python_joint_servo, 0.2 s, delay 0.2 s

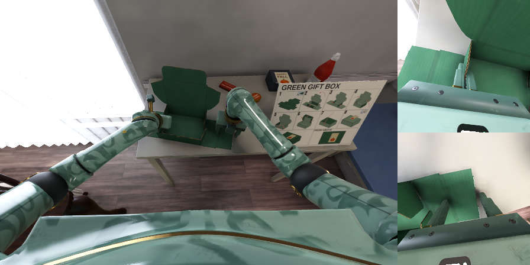R joints 34 13 -36 92 73 -129 96, 469 -130 18, 3 3 -100, -22 -98 -3, 72. L joints 35 29 -53 97 28 -68 64, 555 141 20, 66 -13 -74, -20 -98 -1, 2. Torso joints 295. Base. Camera 147 -3 584, 50 -1 -87, -2 -100 0
right.servo_j([0.599, 0.232, -0.627, 1.611, 1.268, -2.255, 1.677])
right.gripper.move(0.072)
left.servo_j([0.610, 0.509, -0.929, 1.687, 0.486, -1.191, 1.119])
left.gripper.move(0.002)
torso.move(0.295)
base.move(0.000, 0.000, 0.000)

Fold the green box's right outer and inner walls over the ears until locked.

right.servo_j([0.624, 0.191, -0.646, 1.544, 1.242, -2.229, 1.664])
left.servo_j([0.591, 0.503, -0.939, 1.646, 0.419, -1.127, 1.124])
left.gripper.move(0.000)
torso.move(0.294)
base.move(0.000, 0.000, -0.001)
